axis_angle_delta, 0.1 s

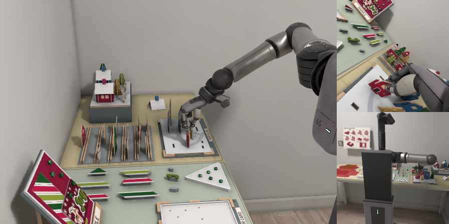R 368 -370 77, 7 3 -100, 100 -2 7, 0, tips 12 33 105, 19 44 106, 5 44 106, -8 37 47. Base. Camera 550 622 614, -10 -90 -43, -99 11 1

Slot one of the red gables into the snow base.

position: 0.0 0.0 -0.2; rotation: 0.50 0.55 -0.67 0.1; thumb: 0.1 1.4 -0.6; index: -0.1 -0.8 -0.3; middle: 0.0 -0.7 -0.4; ring: 0.0 0.0 0.0
base: 0.0 0.0 0.0
